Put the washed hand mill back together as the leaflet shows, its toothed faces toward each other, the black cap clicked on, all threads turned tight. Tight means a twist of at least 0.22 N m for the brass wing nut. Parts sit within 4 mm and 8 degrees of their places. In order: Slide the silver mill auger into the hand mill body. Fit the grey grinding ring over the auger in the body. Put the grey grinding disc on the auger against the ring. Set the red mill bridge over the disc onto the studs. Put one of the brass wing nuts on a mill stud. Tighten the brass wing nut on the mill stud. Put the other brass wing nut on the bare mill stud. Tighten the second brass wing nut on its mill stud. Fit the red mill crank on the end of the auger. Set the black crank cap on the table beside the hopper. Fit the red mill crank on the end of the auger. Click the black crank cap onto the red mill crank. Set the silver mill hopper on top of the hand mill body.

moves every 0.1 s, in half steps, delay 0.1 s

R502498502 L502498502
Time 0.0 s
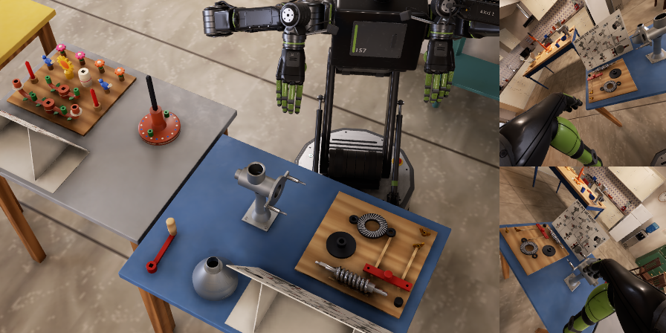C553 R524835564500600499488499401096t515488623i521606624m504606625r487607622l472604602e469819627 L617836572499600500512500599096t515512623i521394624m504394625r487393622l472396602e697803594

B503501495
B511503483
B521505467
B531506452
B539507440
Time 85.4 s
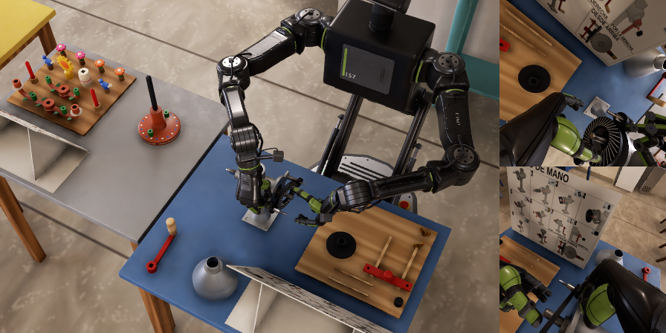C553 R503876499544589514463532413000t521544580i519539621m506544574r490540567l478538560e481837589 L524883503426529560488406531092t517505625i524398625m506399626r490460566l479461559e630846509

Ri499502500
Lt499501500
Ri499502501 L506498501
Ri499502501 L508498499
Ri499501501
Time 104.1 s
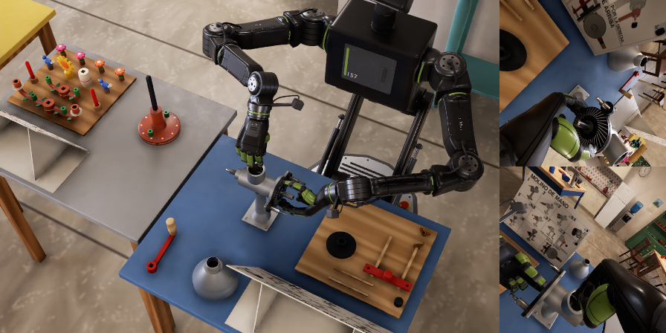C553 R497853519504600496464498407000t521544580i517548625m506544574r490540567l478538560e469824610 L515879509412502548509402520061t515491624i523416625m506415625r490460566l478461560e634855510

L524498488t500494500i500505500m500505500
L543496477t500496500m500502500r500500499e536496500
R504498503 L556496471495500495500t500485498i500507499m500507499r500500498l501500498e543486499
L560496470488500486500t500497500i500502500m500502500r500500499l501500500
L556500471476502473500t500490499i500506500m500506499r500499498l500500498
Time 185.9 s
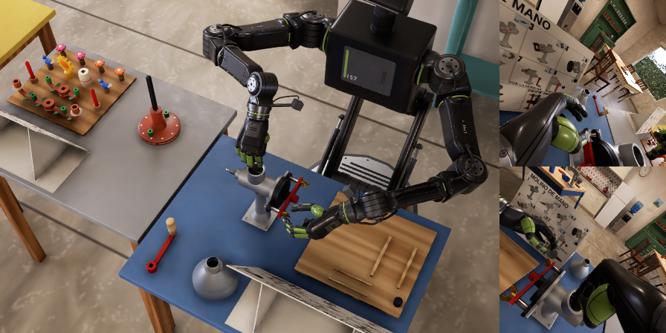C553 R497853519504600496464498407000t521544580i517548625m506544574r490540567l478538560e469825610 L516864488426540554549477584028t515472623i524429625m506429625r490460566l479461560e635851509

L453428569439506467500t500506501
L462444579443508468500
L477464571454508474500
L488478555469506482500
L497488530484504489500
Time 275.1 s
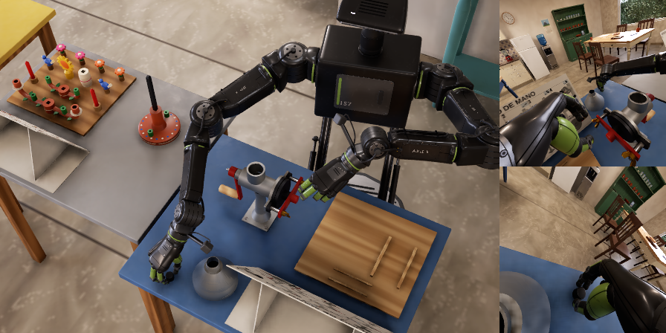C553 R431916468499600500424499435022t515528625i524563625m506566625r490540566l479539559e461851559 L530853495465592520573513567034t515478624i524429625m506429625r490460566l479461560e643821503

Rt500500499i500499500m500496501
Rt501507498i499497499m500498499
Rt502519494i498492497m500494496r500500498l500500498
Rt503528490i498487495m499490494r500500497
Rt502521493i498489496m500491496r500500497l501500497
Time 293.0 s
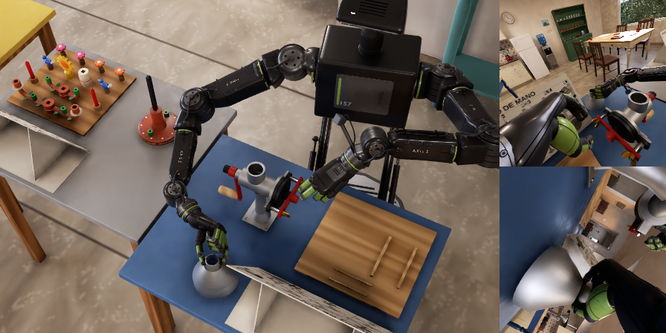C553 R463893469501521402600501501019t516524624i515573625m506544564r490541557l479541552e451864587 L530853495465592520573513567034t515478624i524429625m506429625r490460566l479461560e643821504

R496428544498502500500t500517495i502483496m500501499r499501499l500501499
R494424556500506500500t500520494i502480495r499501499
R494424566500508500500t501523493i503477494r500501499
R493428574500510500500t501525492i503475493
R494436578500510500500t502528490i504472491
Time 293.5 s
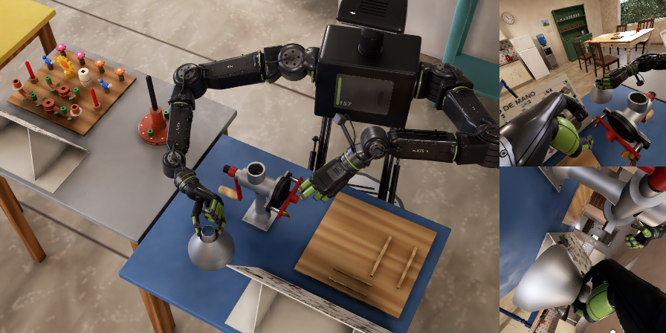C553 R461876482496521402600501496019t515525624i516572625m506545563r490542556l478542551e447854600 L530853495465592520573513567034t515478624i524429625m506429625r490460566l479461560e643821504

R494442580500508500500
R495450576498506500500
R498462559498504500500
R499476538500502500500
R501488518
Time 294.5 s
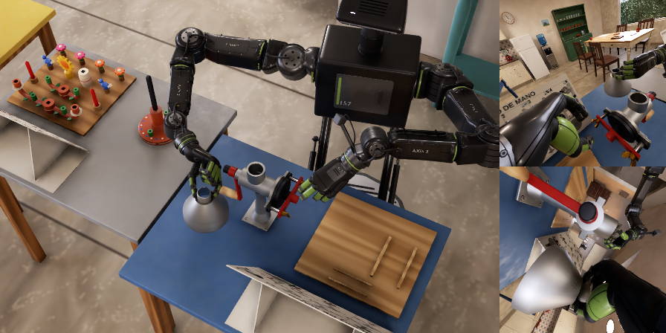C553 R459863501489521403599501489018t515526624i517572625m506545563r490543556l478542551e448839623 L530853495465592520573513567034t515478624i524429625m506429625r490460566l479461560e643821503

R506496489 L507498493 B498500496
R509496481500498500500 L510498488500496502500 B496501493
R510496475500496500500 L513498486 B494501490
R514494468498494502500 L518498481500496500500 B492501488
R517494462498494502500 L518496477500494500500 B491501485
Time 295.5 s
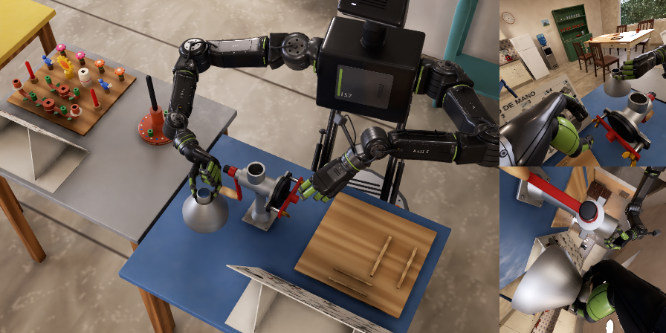C553 R459863501489521403599501489018t515526624i517572625m506545563r490543556l478542551e450851623 L531853495465591520573513567034t515478624i524429625m506429625r490460566l479461560e643823506

R525496437500492500500 L527498460500490500500 B486503477
R525494437500490500500 L529498461500490500500 B486503476
R525496437500490502500 L527498462500490500500 B486502477
R523496439500492502500 L525498462500490500500 B486502477
R523496441498492500500 L525496462500492502500 B486502478
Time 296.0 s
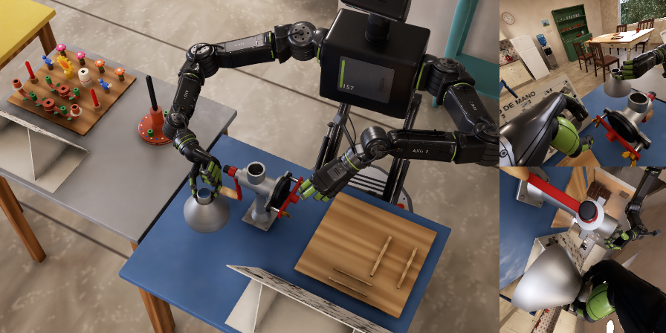C553 R459863501489521403599502489018t517525624i517572625m506545563r490543556l478542551e455854622 L531853495465592520573513567034t515478624i524429625m506429625r490460566l479461560e642824507

R520496445498492500500 L522496465500492502500 B487502479
R521496449500494500500 L522498467500492500500e512498502 B488502481
R519496453500494500500 L520498469500494500500 B489502483
R518496458500494500500 L519498473500494500500 B490502485
R514496466500496502500 L516498478500494500500 B492501487
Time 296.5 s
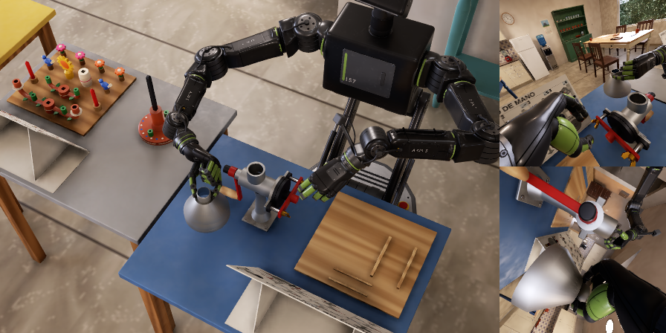C553 R459863502489521403599501489018t517525624i517572625m506545563r490543556l478542551e463856620 L530853496465591521573513567034t515478624i524429625m506429625r490460566l479461560e642825510

R511496473500498502500 L513498484 B494501490
R507496481500498500500 L510498488500498500500 B495501492
R506498487500498500500 L507498493500498500500 B497501495
R505496495
L504498501
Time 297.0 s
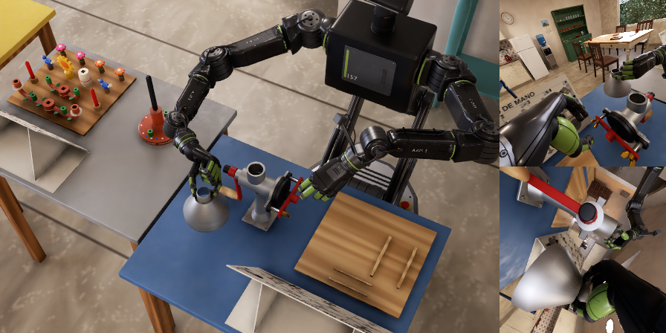C553 R459863502488521403599501488018t517525624i517572625m506545563r490543556l478542551e466856620 L530853496465591521573513567034t515478624i524429625m506429625r490460566l479461560e641825510

L502498500
hold
hold
hold
R498486510500500490500
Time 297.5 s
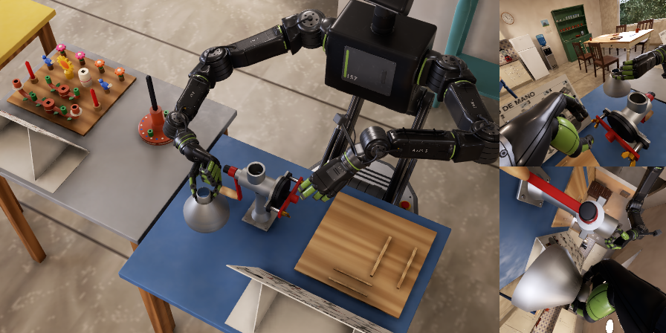C553 R459863502488521403599502488018t517525624i517572625m506545563r490543556l478542551e466856620 L530853496465591521573513567034t515478624i524429625m506429625r490460566l479461560e642825510

R493476519500498478500
R485460536499496461500
R483448552499496447500
R482446566497494438500
R489448571495494434500
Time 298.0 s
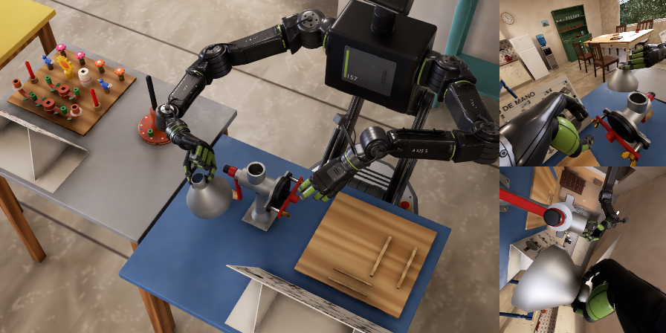C553 R455855510498523403595469491018t517525624i517572625m506545563r490543556l478542551e465856624 L530853496465591521573513567034t515478624i524429625m506429625r490460566l479461560e642825510

R497454577493494434500
R504460578493494434500
R513470577491496433500
R522478573490498431500
R529486566488498431500
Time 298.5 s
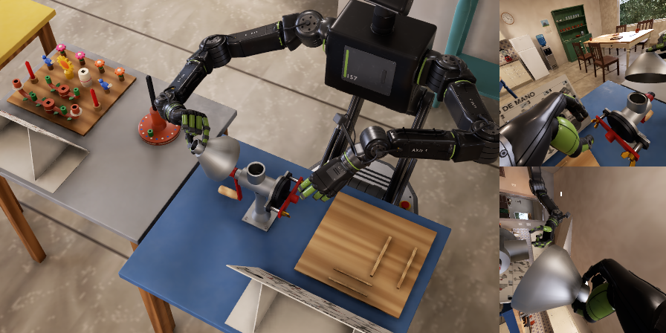C553 R456845531513512402559420498018t516525624i517572625m506545563r490543556l478542551e464863642 L530853496465591521573513567034t515478624i524429625m506429625r490460566l479461560e642825510

R532492559488500433500
R538500547488502433500e524536561
R542504536486504432500
R544508524485504434500
R546512514485506434500
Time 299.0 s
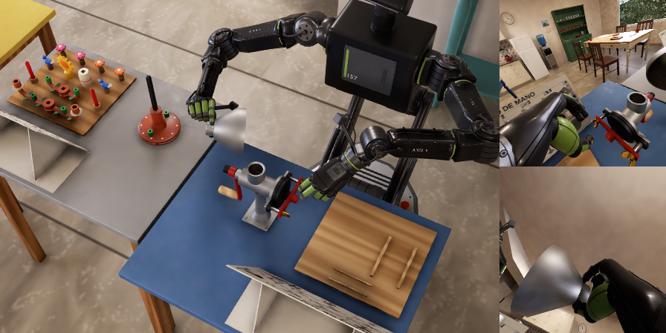C553 R465844544513492401501400509018t514525624i517572625m506545563r490543556l478542551e470873660 L530853496465591521573513567034t515478624i524429625m506429625r490460566l479461560e642825510

R548514502486508432500
R550514495486508432500
R551514485485508434500e625634437
R553516475487508435500t506528490e641618417
R553516465487510435500e647592402
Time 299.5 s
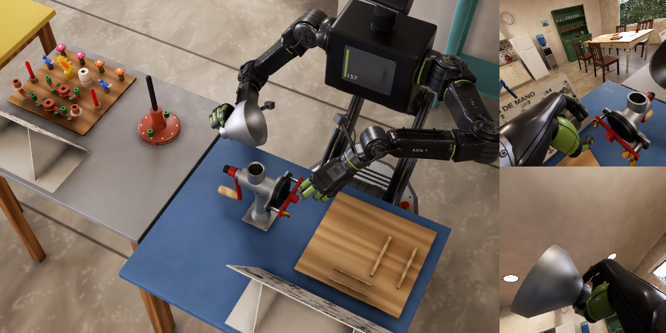C553 R478848542493475403440424524018t514525624i517572625m506545563r490543556l478542551e501910650 L530853496465592521573513567034t515478624i524429625m506429625r490460566l479461560e641825510

R552514458485510434500e636562396
R551514452485510434500e597528397
R550516448487510435500e563506399
R548514446489510437500e543490398
R544512445492508442500e532480402
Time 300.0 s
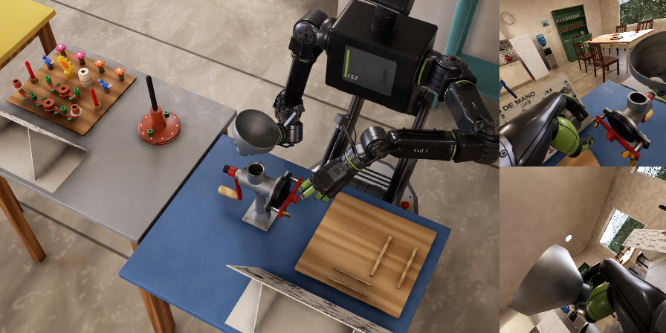C553 R490853529468474409411474539018t515525624i517572625m506545563r490543556l478542551e525918623 L531853495465591521573513567034t515478624i524429625m506429625r490460566l479461560e641825510

R536508458494506456500e518478422
R523504474495504471500e507482448
R510500490499502486500e501490474
hold
Rt506528490i502473491
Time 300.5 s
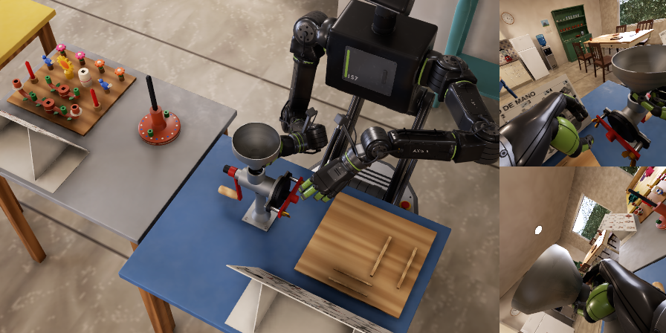C553 R495855522459480411409498542018t515525624i517572625m506545563r490543556l478542551e528914611 L531853495465591521573513567034t515478624i524429625m506429625r490460566l479461560e641825510

hold
R500498502
hold
R500502502 L499490504t500513500i500488500m500487500
R499506504498500500500t501528490e487500504 L497476508498500498500t500523500i500477500m500478500
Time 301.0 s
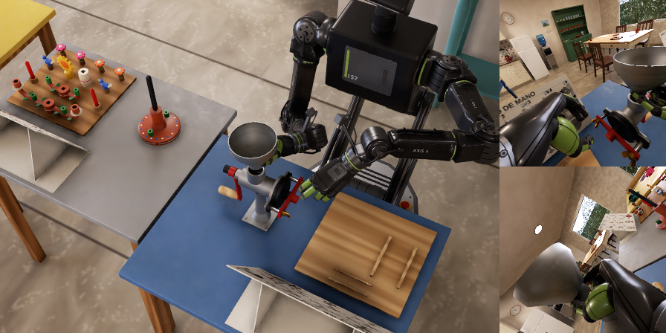C553 R495855522459480411409497542018t518525624i515572625m506545563r490543556l478542551e528914611 L531853495465591521573513567035t515478624i524428625m506429625r490460566l479461560e642825510

R499514504e481500507 L489452514497498495500m500479500
R497520504498502498500e480500509 L480428523497496491500
R497520504e482498509 L468412529496496489500i500497500m500496500
R499516504498500500500e480498509 L457410537494494487500
R499512504e481498507 L446416543491494484500
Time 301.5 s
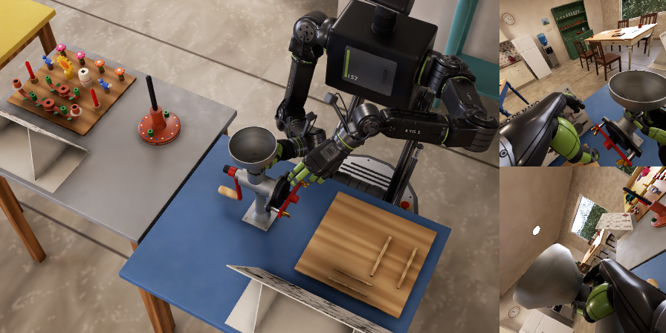C553 R495860522458479412410499543018t517525624i515572625m506545563r490543556l478542551e524914613 L526837500471594517572510568080t515500624i524406625m507406625r490460566l479461560e634816513

R499508504e481496503 L437428548491492482500
R500502502e486496500 L426446552489490480500
Re492498499 L419466557488490478500
L417488556486490477500
L419510555487490479500
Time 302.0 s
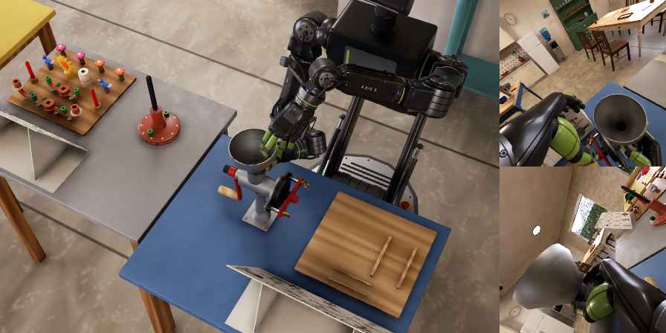C553 R495862522459479411410499543018t517525624i515572625m506545563r490543556l478542551e520914614 L507822513488599507568503574080t515501624i524406625m507405625r490460566l479461560e607800527

Rt501528490 L433522545489492484500
L454520532492494490500
L476512518495496495500
hold
hold
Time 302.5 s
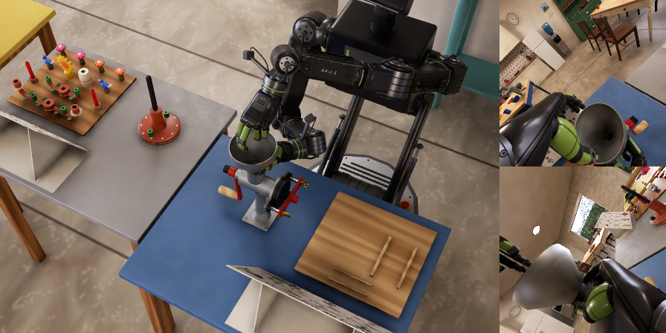C553 R495862522459479411409499542019t517525624i515571625m506545563r490543556l478542551e520914614 L494827521499600500563501577080t515501624i524406625m507405625r490460566l479461560e585801543

L504498501
hold
L502504502
Rt500528490 L500512502
L497524504
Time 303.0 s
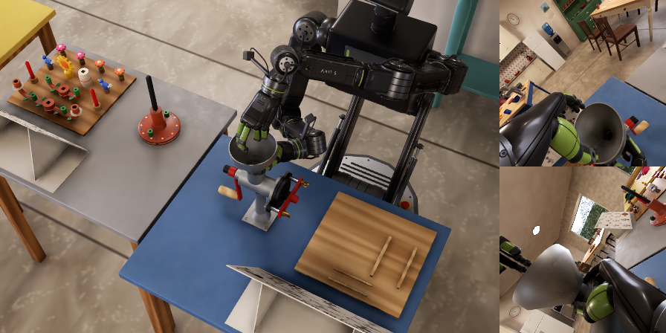C553 R495862522459479411409499542019t517525624i515571625m506545563r490543556l478542551e520914614 L494828521499600499563501577080t515501624i524406625m507405625r490460566l479461560e585801543

L497538506502502500500e502510486
L497544506e504510487
L497540504500500500500
L500532502
L502520502
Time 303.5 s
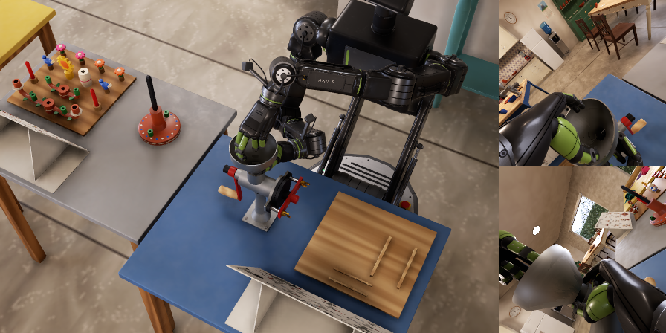C553 R495862522459479411409499543019t516524624i515571625m506545563r490543556l478542551e520914614 L493838522499600500564501577080t515501624i524406625m507405625r490460566l479461560e586803540

L502508500
Le497510493
hold
hold
L504498503
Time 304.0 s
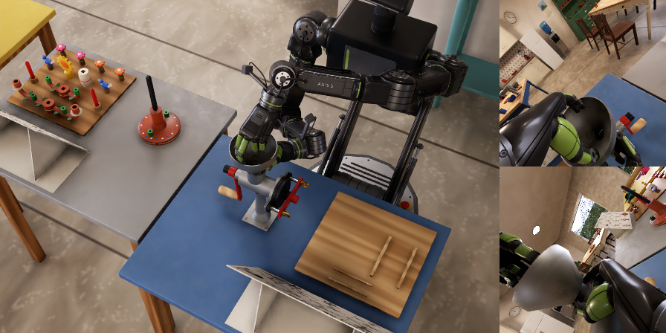C553 R495862522459479411409499543019t516524624i515571625m506545563r490543556l478542551e520913614 L493840522499600500564501577080t515501624i524406625m507405625r490460566l479461560e586805538

hold
hold
Rt500528490 Lt499506500i497499500m498488499
hold
Lt499507499m498490499
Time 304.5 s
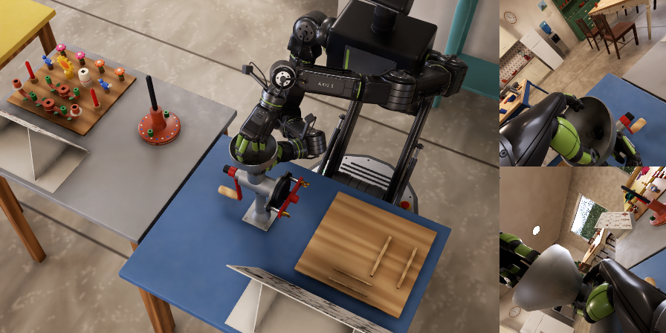C553 R495862522459479411409499543019t516524624i515571625m506545563r490543556l478542551e520913614 L493840522499600500564501577085t514502624i522405625m506401625r490460566l479461560e586805538

Lt499506500i499499501m497488498
L502500502t499505500m497487497
Lt499506499i500497500m497487497
Lt498517494i501495499m498487497
Lt498524491i501494499m500488497
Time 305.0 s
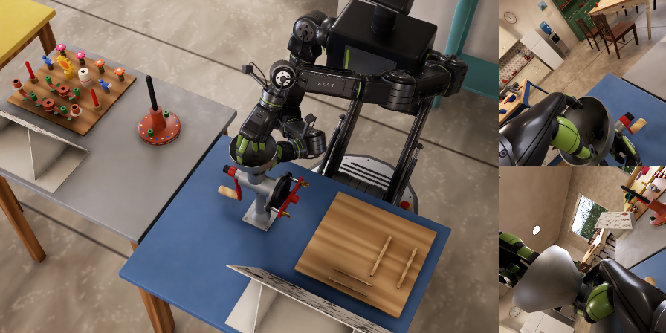C553 R495862522459479411409499542019t515524624i515571625m506545563r490543556l478542551e520913614 L493840522499600500564501577089t512501626i521401626m502392625r490460566l479461560e586805538

Lt499528489m502488497
hold
R502498500500500500500 Lt511514497i500495499m502493500
Lt512517495m501491498
Rt499522494i502480495 Lt511517495i500496498m501488497
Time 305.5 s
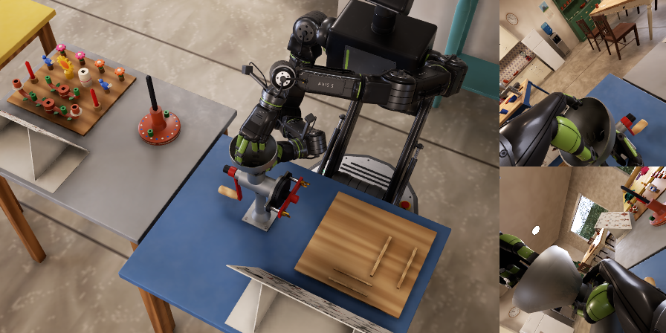C553 R495862522458479412410500543019t516524624i515571625m506545563r490543556l478542551e520913614 L493840522499600499564502577094t514503625i522394624m505394626r490460566l479461560e586805538

Rt499507499i501493499 Lt512519493i500497499m499487496
Rt500499500i501500500 Lt508521493m497487497
Rt499497500i501502500 Lt500524492m494487497
R502498500t499495500i501504500
Rt498482499i500516500m500499505r500500503l500498504 Lt499517495m499495498
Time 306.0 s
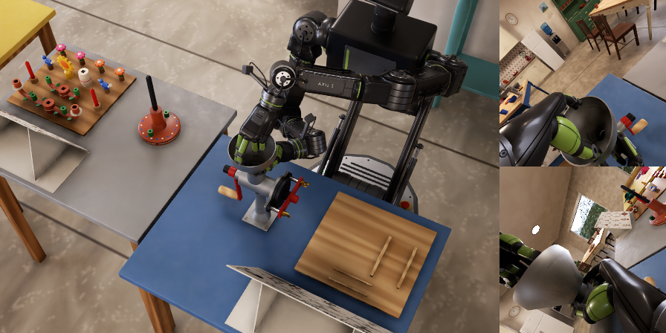C553 R495862522459479411409500542023t516521624i515573625m506545563r490543556l478542551e520913614 L493840522499600499564502577094t518502626i521393624m503394626r490460566l479461560e586805538

Rt498481499i500520500m500499506r500499503l500499503 Lt499522492i500496498m502492496
Rt499487500m500500506r500498507l501498505 Lt500525491i501494498m503492497
Rt500498500i500501500m500500506r500499503 Lt501527490i500493497m504489497
Rt500503500i500495500m500500505r500500502l500500502 Lt502529488i500494497m503487497
Rt500503500m500500503r500500502l500500502 Lt502527489i499490496m501487497
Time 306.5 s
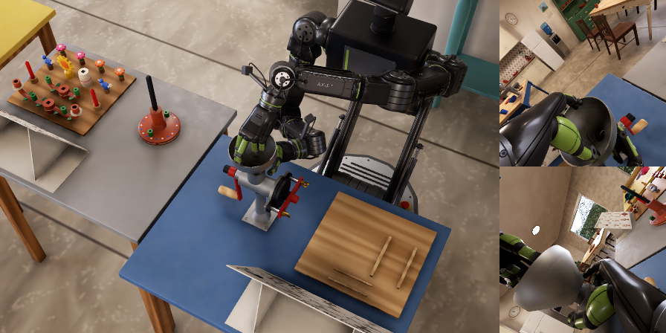C553 R495862522458479411410499543048t515505624i515590625m506544570r490541562l479539556e520913614 L493841522499600499564502577094t516503625i522394624m506395625r490460566l479461560e586805538

Rm500500504l501499502
Rr500500502l501499503
Rm500500504r500500502
Rm500501504r500500502
hold
Rm500501504r500499501
hold
R502498502e490498500
R505500509e483498505
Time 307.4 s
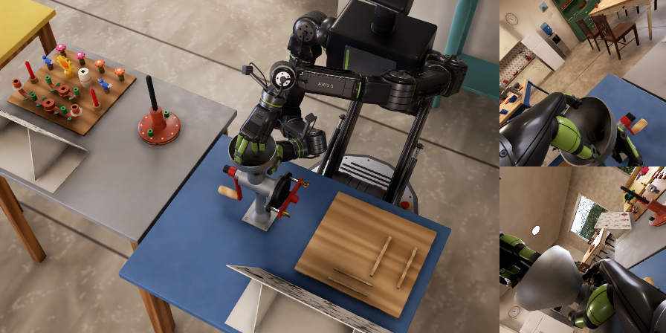C553 R495862523458479412410499543043t515507624i515587625m507543574r490540566l479539559e520914614 L493841522499600499564502577094t516503626i522393623m506394625r490460566l479461560e586805538

R512504524e475498516
R521508544m500500499e469500527
R530512560m500500498e473504538 L505496505
R534512569m500500498e491512549 L507496505
R536512571e516518558 L511500506502500498500
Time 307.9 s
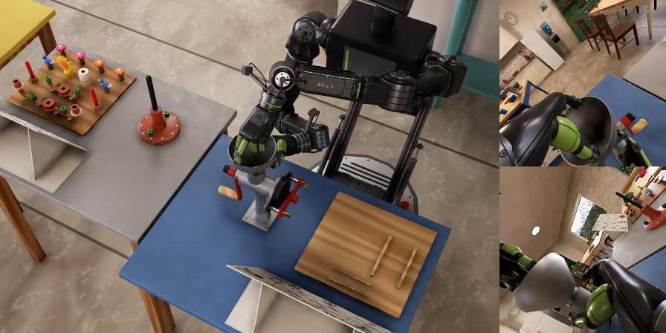C553 R499864531458479411410499543044t515507624i515587625m506544576r490540566l479539559e514914620 L493841522499600499564501577094t516503626i522393623m506394625r490460566l479461560e586806538

R535512567e520518556 L513502506
R527510552 L513506508
R518506534 L511510508
R509502518 L509512508505500497500
L507512507
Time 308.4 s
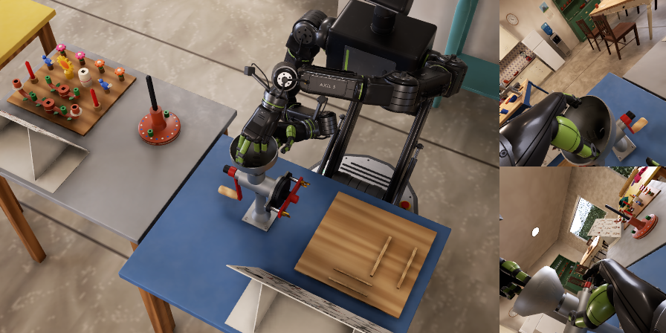C553 R506867546459479411409499542044t515507624i515587625m506544575r490540566l479539559e517918633 L494842522499600498564502577094t516500626i522391623m507392625r490460566l479461560e588805536

L507510507
R504496501 L507506507
hold
hold
hold
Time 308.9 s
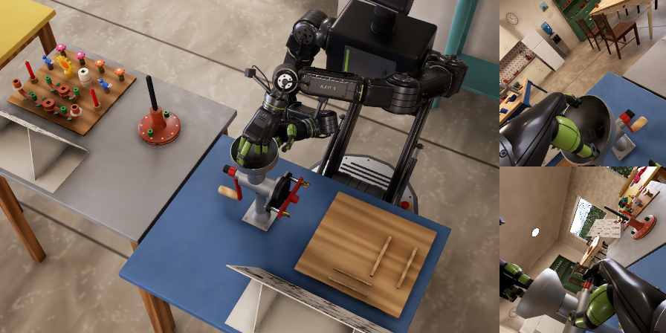C553 R506867547459479411410499543044t515507624i515587625m506544575r490540566l479539559e517918633 L495844522499600499564502577094t516500626i521391623m507392625r490460566l479461560e588806535

Lt503504498i500507502m497512501
Lm497513501
Lm498510501
Lt501503499m499499500
Lt503503499m499505500
Lt503504500m499507500
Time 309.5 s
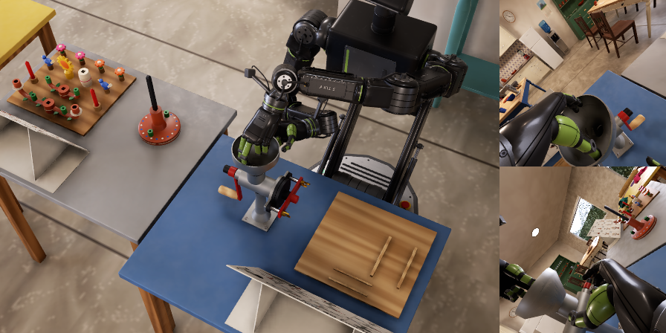C553 R506867547459479411410499543044t515507624i515587625m506544575r490540566l479539559e517918633 L495844523500600500564500577086t519501625i521397625m504403626r490460566l479461560e588806536

Lm499508500
Lt501503499
hold
Lt500502498
hold
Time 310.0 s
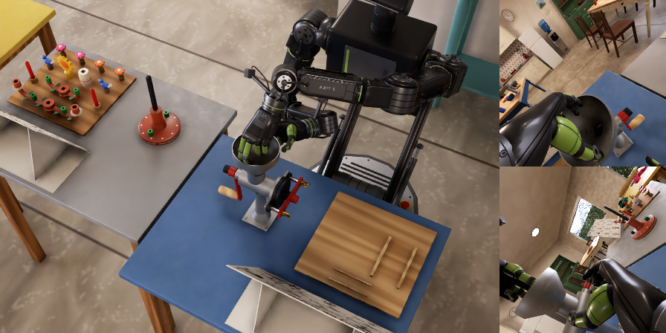C553 R506867547459479411410499543044t515507624i515587625m506544575r490540566l479539559e517918633 L495844523500600501564499577084t521504625i521397625m503412626r490460566l479461560e588806536

Lt500501499
Lt494494500i503508501m503502499
Lt494493500i503515501
Lt495493500
Lt499494500i500504500m501500500
